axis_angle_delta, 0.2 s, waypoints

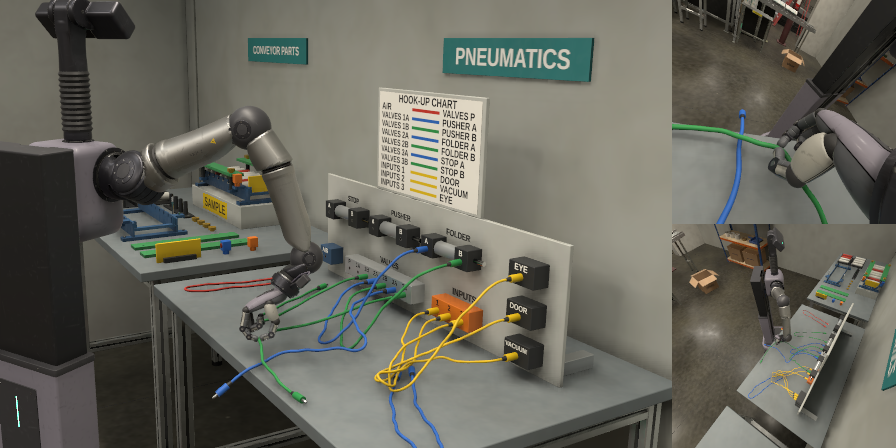R 60 -478 887, -30 -17 -94, -50 87 0, 0, tips 14 30 91, 16 43 93, 6 38 53, -8 37 47. Base. Camera -1159 -1370 1488, 84 49 -23, 50 -86 1

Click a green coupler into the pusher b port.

position: 0.0 -0.1 0.0; rotation: -0.24 -0.18 0.95 0.8; thumb: 0.2 1.4 -0.8; index: 0.3 -1.3 -1.0; middle: 0.0 0.0 0.0; ring: 0.0 0.0 0.0
base: 0.0 0.0 0.0
